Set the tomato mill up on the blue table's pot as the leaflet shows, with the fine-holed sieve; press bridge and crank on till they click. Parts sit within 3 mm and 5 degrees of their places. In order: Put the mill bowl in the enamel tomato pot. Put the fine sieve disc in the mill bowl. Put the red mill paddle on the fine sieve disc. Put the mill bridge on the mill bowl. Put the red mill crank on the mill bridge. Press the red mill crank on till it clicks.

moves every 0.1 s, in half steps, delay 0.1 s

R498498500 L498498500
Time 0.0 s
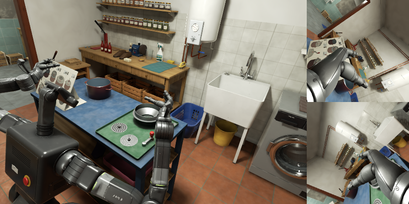C529 R510598445441485579580500560096t515488623i521606624m504606625r487607622l472604602e509671348 L353590516567483572573500432096t515512623i521394624m504394625r487393622l472396602e267619449

R498494498 L498494498
R496482496e498486496 L496484496e496490504
R496470494502500498500e493472493 L496472494502500498500e495476508
R496458494e491460491 L494462495e495460506
R496456496e491450489 L496456494e496450502
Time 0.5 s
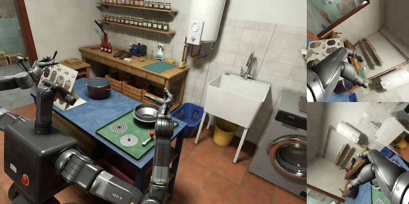C529 R509594444441485579580498560096t515488623i521606624m504606625r487607622l472604602e509667347 L353586516567481572573500432096t515512623i521394624m504394625r487393622l472396602e267616450

R498444496e493440489 L498448496e498442498
R500446498e493442493 L498446500e498442496
R498454500e494450495 L498454500e498444496
R500458502e494456495 L500460500e498446496
R500462502e494458496 L500462502e498448498
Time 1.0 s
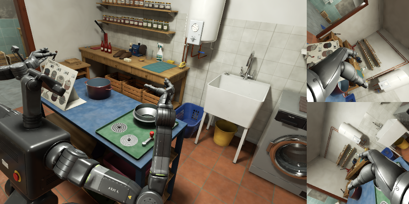C529 R508580443440485579580498560096t515488623i521606624m504606625r487607622l472604602e507653344 L352572515567481572573500432096t515512623i521394624m504394625r487393622l472396602e266601449

R500462502e494460496 L500460502e498450498
R500462502e494460498 L500460502e498450496
R500462502e494460498 L500464502e498450496
R500460502e494458498 L500462502e498450498
R500456502e494456498 L500458502e498448498
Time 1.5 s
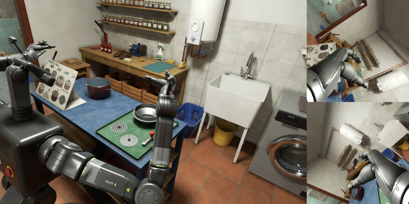C529 R509570443440485579580498560096t515488623i521606624m504606625r487607622l472604602e505642344 L352562515567481572573500432096t515512623i521394624m504394625r487393622l472396602e266587449

R500458504e494456498 L500458502e500448496
R500462504e494460498 L500462504e500452498
R500464504e496462498 L500464504e500454498
R500464504e496460498 L500464504e500454498
R500460504e496460500 L500462504e500454500
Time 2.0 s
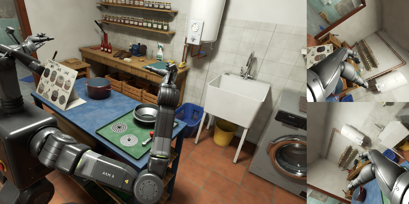C529 R509559443441485579580498560096t515488623i521606624m504606625r487607622l472604602e504630344 L352551515567481572573499432096t515512623i521394624m504394625r487393622l472396602e265574448

R502460504e496458500 L502460504e500454500
R502464504e496460498 L502462504e500456500
R500466504498500502500e496462500 L502464504498500502500e500458500
R500466504e496464498 L500468504e498460502
R500472504e493464493 L500476504e498462506
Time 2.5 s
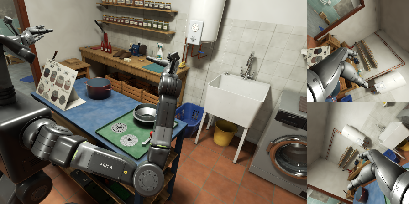C529 R509549444441485579580499560096t515488623i521606624m504606625r487607622l472604602e503620344 L353541516567482572573499432096t515512623i521394624m504394625r487393622l472396602e266561448

R502486504e495478492 L500486504e499478508
hold
L500500502
L500498502
hold
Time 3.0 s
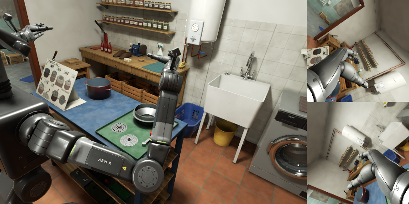C529 R509547444441485579580500560096t515488623i521606624m504606625r487607622l472604602e502615343 L353539516567483572573499432096t515512623i521394624m504394625r487393622l472396602e266557449

hold
B500499498
B501497489
B503494476
B505491462
R506502502 B506488450
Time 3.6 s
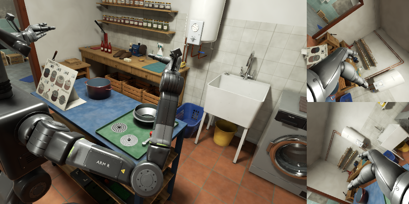C529 R512546439444485581582499557096t515488623i521606624m504606625r487607622l472604602e502615338 L358539517570482570571499429096t515512623i521394624m504394625r487393622l472396602e269557453

B507486440
B507484432
B508482428
B508482427
B508483429
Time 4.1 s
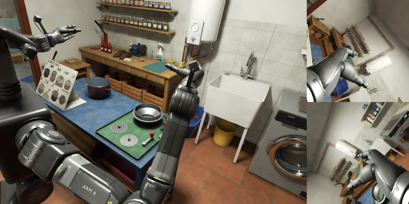C529 R530547405464485592593499537096t515488623i521606624m504606625r487607622l472604602e497615308 L398539515584483552552499415096t515512623i521394624m504394625r487393622l472396602e296556474

B507484435
B506486443
B505488453
B504492466
B502495479
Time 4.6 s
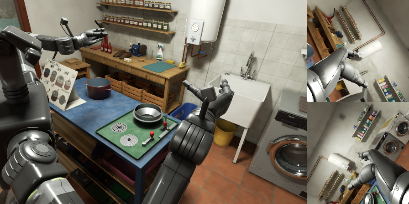C529 R540547366486485598599500514096t515488623i521606624m504606625r487607622l472604602e484615280 L437539504594483531531500405096t515512623i521394624m504394625r487393622l472396602e328556487

hold
L496500504
hold
hold
hold
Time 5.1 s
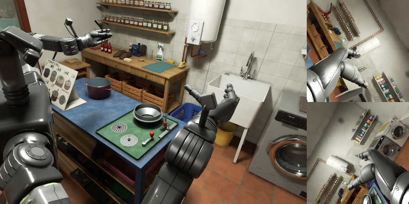C529 R539547360490485598599499510096t515488623i521606624m504606625r487607622l472604602e482615276 L442539502595482527528499404096t515512623i521394624m504394625r487393622l472396602e333556489

L508510501492504503500t500499500i500501500m500501500r500501500l500501500
L510522505484510503500t500494501i500506501m500507500r500507500l500505503
L513528507478512504500t500489501i500511501m500512500r500512500l500508504
L515530507474514506500t500485501i500514501m500512500r500512500
L516534503472516506500t500487500i500512500m500512500r500512500l501507503
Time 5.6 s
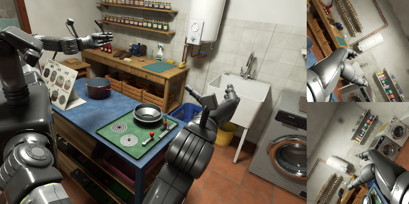C529 R540547360490485598599499510096t515488623i521606624m504606625r487607622l472604602e482615276 L444543502596487524522490403090t515506624i521401625m504401625r487400622l472400605e333559491

L516536501470518504500t500488500i500511500m500512500r500512500l501507503
L518536499468520503500t500487500i500511500m500512500r500512500l500511502
L518534497468520503500t500487500i500511500m500512500r500512500l500514501
L518532495468520501500t500490500i500512500m500512500r500512500l500512500
L517530493468520501500t500491500i500512500m500512500r500512500l500511500
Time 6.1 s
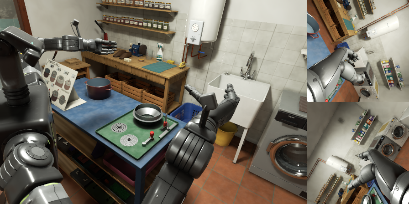C529 R540547360490485598599499510096t515488623i521606624m504606625r487607622l472604602e482615276 L449553501599495509507464407049t515484625i521421626m504420625r488420622l473417609e333567495

L515528491470522498500t500491500i500506500m500510500r500507500l500511500
L515524491470522496500t500496500i500506500m500505500r500505500l500505500
L513522489470520496500t500497500m500503500r500503500l500504500
L513520487468520497500t500497499i500503499r500503500
L513516487469520494500t501486497i500508498m500505499l500502500
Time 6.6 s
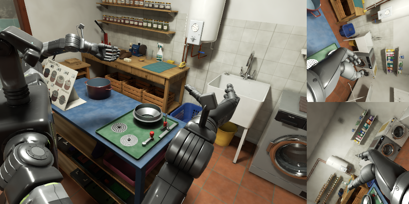C529 R540547360490485598599499510096t515488623i521606624m504606625r487607622l472604602e482615276 L453560497599493491489438422026t515474625i521434626m504434625r488433622l472430609e334578500

L513514487469520492500t500498500i500501500m500501500
L511512487469518490500t501492498i500504499m500502499
L509508487469518490500t499506501i500496501m500498500
L509506487469518490500
L509504487469518488500
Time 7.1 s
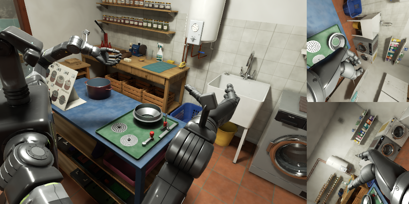C529 R540547360490485598599499510096t515488623i521606624m504606625r487607622l472604602e482615276 L455564493595481478471420447014t516466623i521438625m504436625r488434622l472432609e337590504

L507502489469518486500t500502501
L505500492469516486500
L505496494469516486500
L505496494469514486500
L504494496469514486500
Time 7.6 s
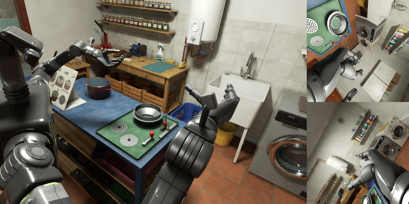C529 R540547360490485598599499510096t515488623i521606624m504606625r487607622l472604602e482615276 L457563490588462471455414477022t515472625i521435625m504435625r488434622l472432609e341604506

L504494498469512486500
L502492502469512484500
L502492502469512484500
L500492506467510485500
L501492508467510485500
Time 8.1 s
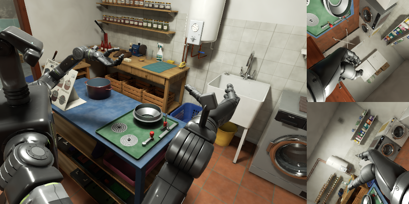C529 R540547360490485598599499510096t515488623i521606624m504606625r487607622l472604602e482615276 L457561490578442476442419509022t515472625i521435625m504435625r488434622l472432609e347617506

L501492510467508485500
L499490512467508485500
L499492514467506485500
L499494518467506485500
L498496520467506485500
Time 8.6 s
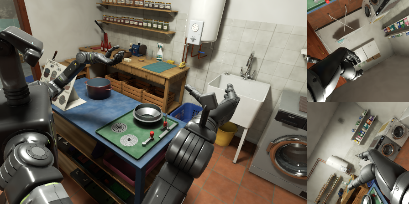C529 R540547360490485598599499510096t515488623i521606624m504606625r487607622l472604602e482615276 L457558493568428490434433535022t515472625i521435625m504435625r488434622l472432609e352630503

L498496522467504487500
L498498524467504487500
L498500526467502487500
L500502528465502487500
L500504530465502487500
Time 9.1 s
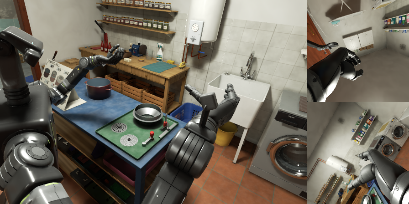C529 R540547360490485598599499510096t515488623i521606624m504606625r487607622l472604602e482615276 L456557500557419514428460556022t515472625i521435625m504435625r488434622l472432609e356639500

L499506532465502489500
L499508532465500489500
L501512532463500489500
L501516534463500491500
L501518536463500493500
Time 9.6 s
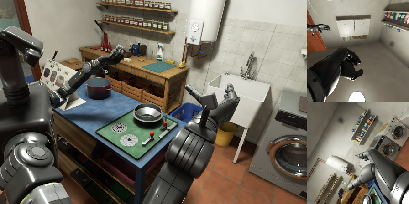C529 R540547360490485598599499510096t515488623i521606624m504606625r487607622l472604602e482615276 L456560510548422541426489566022t515472625i521435625m504435625r488434622l472432609e355643497

L501520536463500493500
L503524534463500493500
L503526534463498495500
L505530536463498495500
L507532534464500497500
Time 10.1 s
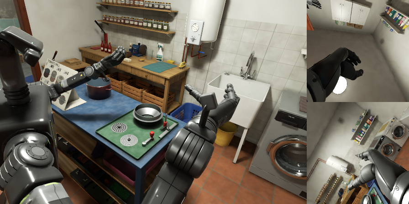C529 R540547360490485598599499510096t515488623i521606624m504606625r487607622l472604602e482615276 L456566520543438565426517565022t515472625i521435625m504435625r488434622l472432609e346632500

L507534532464500497500
L506538530464500497500
L508542527462500499500
L510542527462500501500
L510544523462500501500
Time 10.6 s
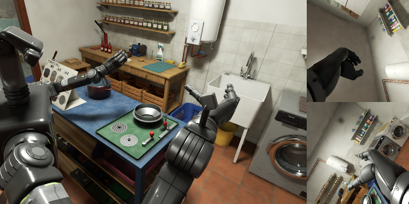C529 R540547360490485598599499510096t515488623i521606624m504606625r487607622l472604602e482615276 L458577530542462583427540555022t515472625i521435625m504435625r488434622l472432609e346629501

L512548521462502501500
L511550517464502503500
L513552517464502503500
L513552513462504505500
L515554509462506505500
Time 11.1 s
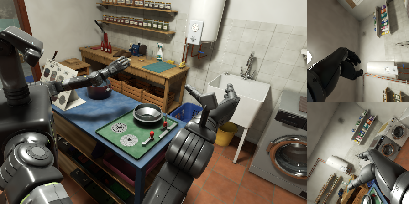C529 R540547360490485598599499510096t515488623i521606624m504606625r487607622l472604602e482615276 L461592535543493590427556539022t515472625i521435625m504435625r488434622l472432609e347628502

L514554505464506505500
L516556503464506507500e502486506
L516556501462506507500e503482508
L516554497464508507500
L517556491464510507500
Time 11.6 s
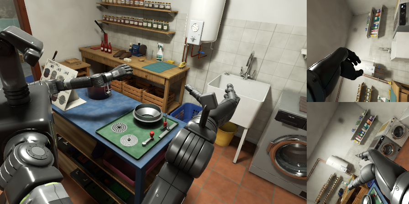C529 R540547360490485598599499510096t515488623i521606624m504606625r487607622l472604602e481615276 L466608537547526584425563522022t515472625i521435625m504435625r488434622l472432609e347625504

L517554487465510509500
L517554485465512509500
L517552483467512509500
L516552479467514509500
L516550475467514509500
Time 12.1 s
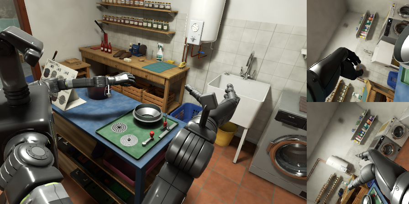C529 R540547360490485598599499510096t515488623i521606624m504606625r487607622l472604602e482615276 L471625532552555565422562509022t515472625i521435625m504435625r488434622l472432609e349623505

L516548471466516507500
L516544469468516507500
L509524481480510506500
L502506494
hold
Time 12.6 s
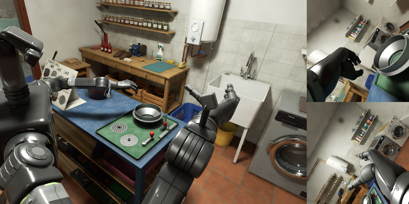C529 R540547360490485598599500510096t515488623i521606624m504606625r487607622l472604602e482615276 L475637524554573541419559503022t515472625i521435625m504435625r488434622l472432609e351621506

hold
L500498500
hold
L503508492494504500500
L508526477480512504500
L513538465472518506500
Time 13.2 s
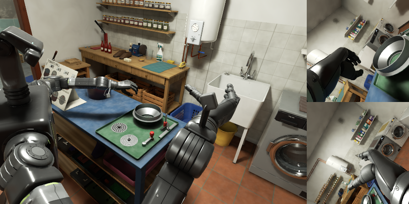C529 R540547360490485598599499510096t515488623i521606624m504606625r487607622l472604602e482615276 L475638523555574539419558503022t515472625i521435625m504435625r488434622l472432609e351620506

L513538459469520509500
L511532459470520506500
L507524465476518504500
L506520469480516504500
L504516474482514503500
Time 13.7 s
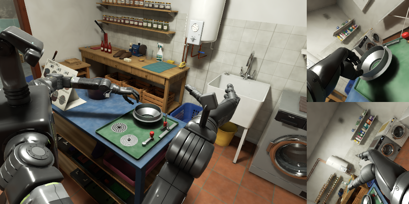C529 R540547360490485598599500510096t515488623i521606624m504606625r487607622l472604602e482615276 L479648512554584509416554503022t515472625i521435625m504435625r488434622l472432609e354617508

L504510478486510503500
hold
L500500496
hold
hold
hold
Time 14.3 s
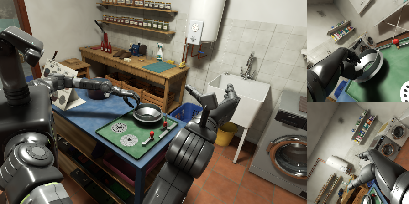C529 R540547360490485598599500510096t515488623i521606624m504606625r487607622l472604602e482615276 L479651508553585497415553504022t515472625i521435625m504435625r488434622l472432609e356617508

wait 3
L500510496
L500522494500500498500
L500530496
L500530498
L500526498
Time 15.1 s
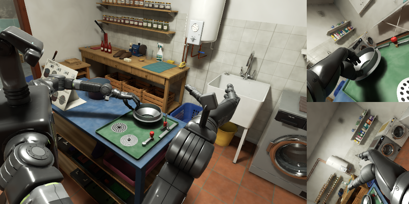C529 R540547360490485598599500510096t515488623i521606624m504606625r487607622l472604602e482615276 L480656507553584497416554504022t515472625i521435625m504435625r488434622l472432609e356619508

L498524500
L498514502
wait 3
Lt500502500
Lt500498500i500503500m500502500r500503500l500503500
Lt500496500i500505500m500504500r500505500l500505500
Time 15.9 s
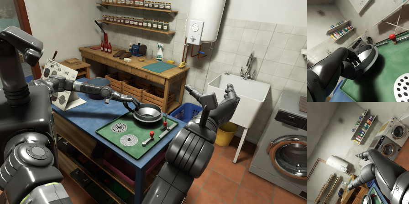C529 R540547360490485598599499510096t515488623i521606624m504606625r487607622l472604602e482615276 L479660507553585497416553504021t515470624i521435625m504435625r488434622l472432609e357620508

Li500506500m500504500r500505500l500505500
Lt500496500i500506500m500504500r500505500l500505500
Lt500496500i500506500m500504500r500505500l500505500
Lt500496500i500506500m500504500r500505500l500505500
Lt500501500i500506500m500505500r500505500l500505500
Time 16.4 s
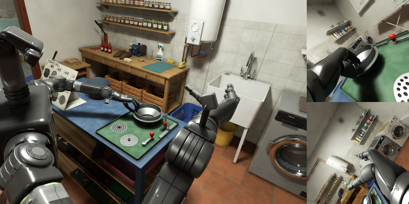C529 R540547360490485598599500510096t515488623i521606624m504606625r487607622l472604602e482615276 L479660507553585497416553504008t515466625i521444626m504441625r488443622l472440609e357621508

Li500505499m500505500r500505500l500505500
Li500502499m500505500r500500499l500505500
Lt500498499i500502499m500502500r500502499
Lt501482494i499509497m500502498r500502499l501505500
Lt503469486i498517493m500505496r501503499
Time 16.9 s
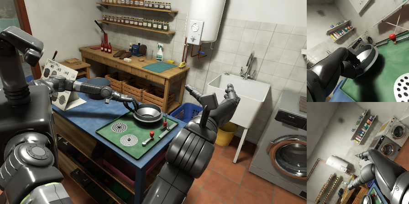C529 R540547360490485598599500510096t515488623i521606624m504606625r487607622l472604602e482615276 L480660507553585497416553504004t515466624i521448626m504447625r487446622l472447609e357621508

Lt505461479i498523489m501508495r501506497
Li496523488r501507497
Lt504464480
Lt504465481i497524488m500508496
L500492498
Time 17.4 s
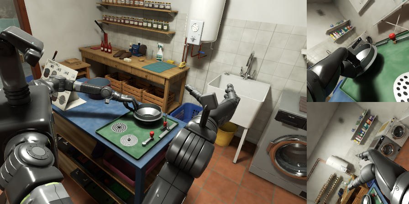C529 R540547360490485598599500510096t515488623i521606624m504606625r487607622l472604602e482615276 L480660507553585497415553504000t517461623i521449626m505449623r487446622l473451609e357621508

L500478498
L498464498
L498454500
L496450502
L494454502t503466482i498525487
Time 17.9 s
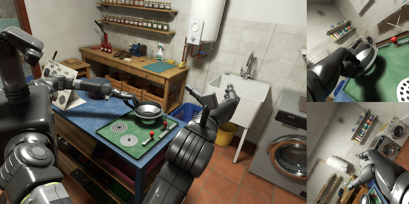C529 R540547360490485598599500510096t515488623i521606624m504606625r487607622l472604602e482615276 L479653507553585497415553504000t517461623i521448626m505449624r487447622l473452609e356619508

L492464505
L494478504500500496500
hold
L498496498
hold
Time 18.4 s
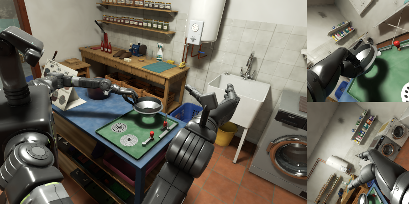C529 R540547360490485598599500510096t515488623i521606624m504606625r487607622l472604602e482615276 L478647508553584497416554504000t517461623i521449626m505449624r487447621l473452609e355616508

L496496500
L485484509
L470470523502494498500t502466482l501499500
L449464538502482498500i498524487l500499500
L437464545500472498500l500501499
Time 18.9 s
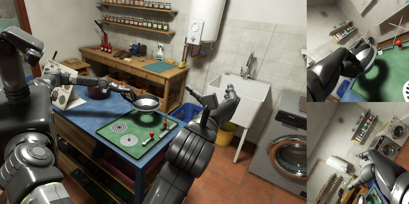C529 R540547360490485598599500510096t515488623i521606624m504606625r487607622l472604602e482615276 L475645510553585498416553503000t517461623i520449626m505449623r488447621l473451609e352613508

L437468545500468498500
L445472541500468500500
L447474540500466500500
L447474542500464498500
L445474543500462498500
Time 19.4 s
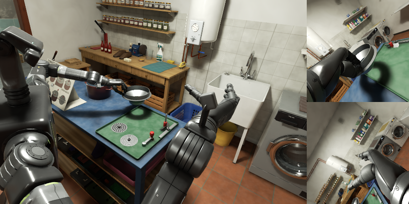C529 R540547360490485598599499510096t515488623i521606624m504606625r487607622l472604602e482615276 L458637524551585515418553476000t517461623i521449625m505449623r488448621l473452608e338597505

L442472547502460498500
L442474547502460498500t501467482
L443478545500462498500e470482480
L443480545500462500500
L444478547500462500500
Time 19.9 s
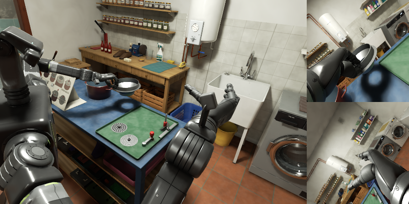C529 R540547360490485598599499510096t515488623i521606624m504606625r487607622l472604602e482615276 L442632536543585532432553449000t517461623i521449625m505449623r488447621l473452608e329587499

L443480545502462500500
L443482545502462500500
L444484547502462500500
L444484547500462500500
L444486547500462500500
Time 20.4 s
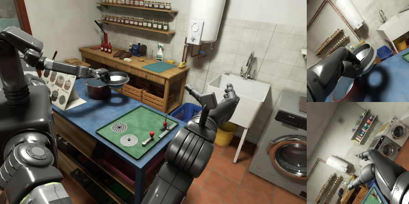C529 R540547360490485598599499510096t515488623i521606624m504606625r487607622l472604602e482615276 L426628550528585544454552428000t517461623i521449625m505449623r488448621l473452608e325584496

L444488547502462500500
L442492547502462502500t500467483
L444496547502462502500
L444506549502464502500
L444516547502468500500
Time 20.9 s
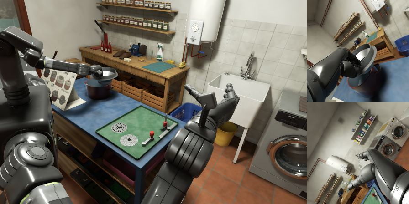C529 R539547360490485598599499510096t515488623i521606624m504606625r487607622l472604602e482615276 L409626563511586551482552416000t517461623i521449625m505450623r488448621l473452608e324583495

L453528538502476500500
L470536524502484500500
L485538513
L494534504
L500520500
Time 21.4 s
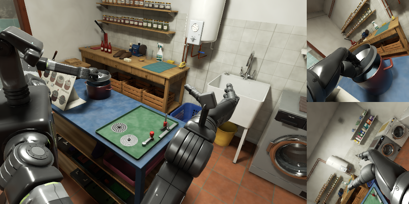C529 R539547360490485598599499510096t515488623i521606624m504606625r487607622l472604602e482615276 L400636571503586551496552414000t516461623i521449625m505450623r488448621l473452608e326585497

L502506498502500502500
hold
L502496498502500502500
hold
L504502498500500502500
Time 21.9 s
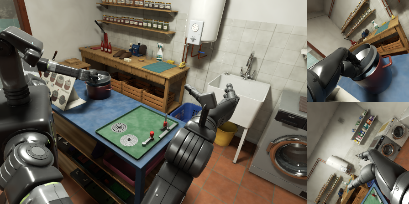C529 R539547360490485598599499510096t515488623i521606624m504606625r487607622l472604602e482615276 L400638571502586552495552414000t516461623i521449625m505450623r488448621l473452608e327585497

L504510498498498502500t499467483
L504516500496498502500
L504516500496498502500
L504514500498500502500
L502512500500500502500
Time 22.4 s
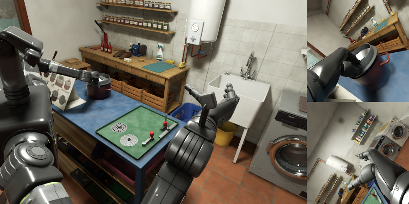C529 R540547360490485598599499510096t515488623i521606624m504606625r487607622l472604602e482615276 L400642571500588548495548412000t516461623i521449625m505450623r488448621l473452608e328587499

L500512498
L500512498
L502508498
hold
hold
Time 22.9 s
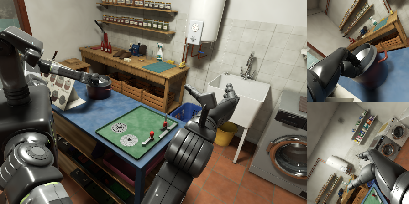C529 R539547360490485598599499510096t515488623i521606624m504606625r487607622l472604602e482615276 L400646571500588548495548412000t516461623i521449625m505449623r488448621l473452608e329588499

L500500500500500500500t498478490i498516492m500505497r501504498
Lt499495498i500504498m500501499r500501500
Lt500501500i499500500m500499500r500499500l500499500
Lt499501500i498499500m500499500r500499500l500498500
Lt499501500i499499500m500498500r500498499l500497500
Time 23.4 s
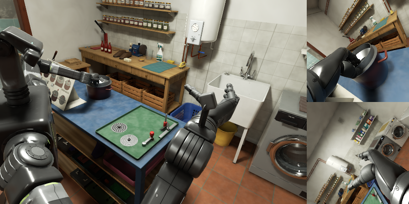C529 R539547360490485598599499510096t515488623i521606624m504606625r487607622l472604602e482615276 L400646571500588547495547412001t517463623i522447626m505448624r488446622l473452608e329588499

Lt499502500i499498500m500498500r500498500l500497500
Lt499506500i500492499m500493500r500493500l499493500
Lt498506500i500491499m500493501r500493500l499491501
Lt499504501i500494500m500494502r500495500l500491501
Lt499501501l500492501
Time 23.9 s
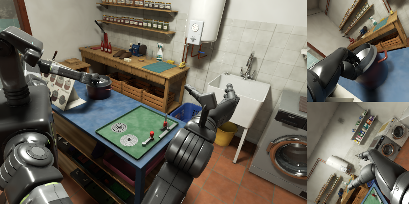C529 R540547360490485598599499510096t515488623i521606624m504606625r487607622l472604602e482615276 L400646571500588548495548412014t516468623i521439625m505441624r488439621l472442609e329588499

L502494500
L502482500m500499500
L500470500t500500501
L500460500t500499500
L502456498
